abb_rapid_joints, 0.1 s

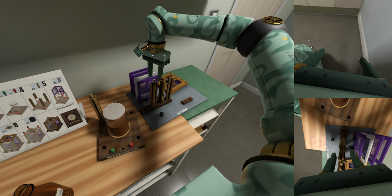R joints 116 45 -102 88 -113 111 -107, 535 -271 1058, -1 0 -100, 92 39 -1, 43. L joints -5 25 -55 39 70 -64 17, -97 336 468, -71 -1 -71, 12 98 -13, 110. Torso joints 312. Base. Head -27 44. Camera 149 -37 1351, 64 -32 -70, -45 -89 0
T_ROB_R: MoveAbsJ [115.5,45.0,-102.3,88.0,-113.4,110.9,-106.9], vmax, fine, tool0;
T_ROB_R: g_MoveTo 42.6;
T_ROB_L: MoveAbsJ [-4.9,25.2,-54.7,39.4,70.0,-63.5,16.8], vmax, fine, tool0;
T_ROB_L: g_MoveTo 110.0;
Set_torso [312.0];
Set_base [0.0,0.0,0.0];
Set_head [-26.6,44.3];

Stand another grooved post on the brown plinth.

! wait
